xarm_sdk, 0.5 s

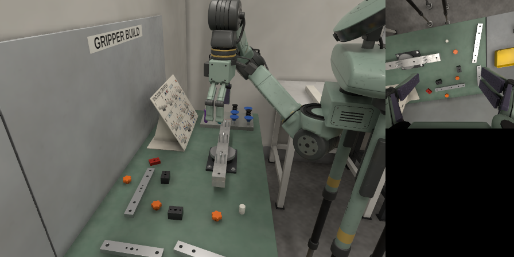R 508 192 370, 0 0 -100, 0 100 0, 120. Base. Camera 356 825 644, 31 -84 -45, -94 -35 -1
arm.set_servo_cartesian([507.8, 191.8, 369.9, -180.0, 0.0, 180.0])
arm.set_gripper_position(850)
base.move(0.0, 0.0, 0.0)

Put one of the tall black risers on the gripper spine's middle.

arm.set_servo_cartesian([545.2, 213.3, 295.3, -179.9, 0.0, 183.8])
arm.set_gripper_position(468)
base.move(0.1, 0.1, 0.0)
